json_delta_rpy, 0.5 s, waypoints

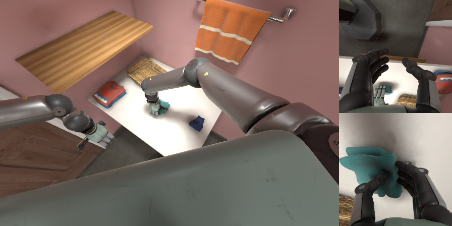R 567 -30 23, 8 -7 -99, -78 62 -10, 17, tips 0 -23 144, 23 9 148, 0 12 148, -23 9 147. L 381 270 167, 1 0 -100, 73 68 1, 30, tips 0 24 145, 23 -23 146, 0 -23 147, -23 -23 147. Base. Camera 117 -13 798, 47 -12 -88, -24 -97 0

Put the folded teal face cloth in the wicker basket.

{"right": {"position": {"x": 7.7, "y": -8.3, "z": 19.3}, "rotation": {"roll": 0.0, "pitch": 0.3, "yaw": -0.1}, "grip": 0.00, "thumb": {"thumb_x": 0.0, "thumb_y": -1.2, "thumb_z": 0.9}, "index": {"index_x": 0.0, "index_y": -8.0, "index_z": -1.0}, "middle": {"middle_x": 0.0, "middle_y": -10.9, "middle_z": -1.7}, "ring": {"ring_x": 0.0, "ring_y": -9.5, "ring_z": -1.0}}, "left": {"position": {"x": 1.0, "y": -0.2, "z": -0.3}, "thumb": {"thumb_x": 0.0, "thumb_y": 0.2, "thumb_z": 0.0}, "index": {"index_x": 0.0, "index_y": 0.6, "index_z": -0.1}, "middle": {"middle_x": 0.0, "middle_y": 0.4, "middle_z": -0.1}, "ring": {"ring_x": 0.0, "ring_y": 0.4, "ring_z": -0.1}}}
